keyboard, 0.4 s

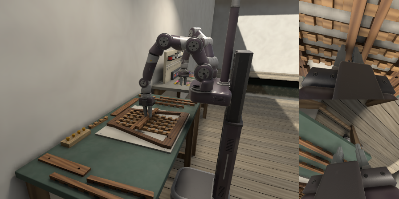R 328 435 1715, 0 100 0, 92 0 39, 34. L -4 495 1104, 10 99 -5, -92 11 39, 21. Base. Camera 566, 0 33 94, 100 -1 0

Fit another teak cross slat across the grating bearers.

L> f13 w2 x21
